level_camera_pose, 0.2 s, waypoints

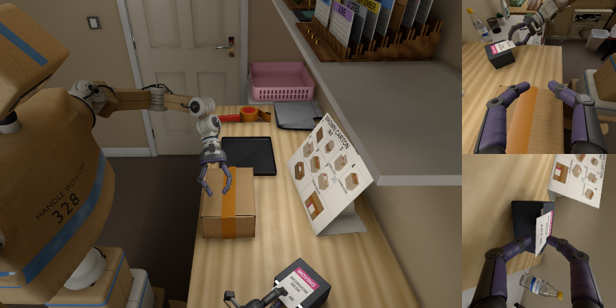R 118 791 403, 74 37 57, 29 -93 22, 24, tips 0 -21 146, 0 20 147. L -59 670 702, 13 58 -81, -99 0 -15, 30, tips 0 23 146, 0 -23 147. Base. Camera 872, -1 60 80, 100 2 0
R530698351574537557529407522024t500500500i500500500 L485668426513558419401500485030t500500500i500500500 B500500500

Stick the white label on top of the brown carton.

R532698353574537556530407523024 L485667426513558419401500485030t500500499
